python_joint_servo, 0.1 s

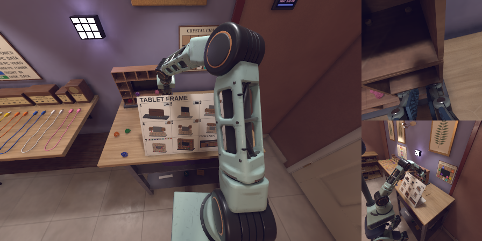R joints -5 38 28 88 -52 31 53, 689 249 110, 57 9 -82, 16 -99 0, 14. Torso joints 303. Base. Camera -1 137 587, 67 2 -74, 3 -100 0
arm.servo_j([-0.085, 0.665, 0.491, 1.536, -0.915, 0.548, 0.930])
arm.gripper.move(0.014)
torso.move(0.303)
base.move(0.000, 0.000, 0.000)

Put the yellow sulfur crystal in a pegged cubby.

arm.servo_j([-0.086, 0.645, 0.487, 1.564, -0.916, 0.539, 0.943])
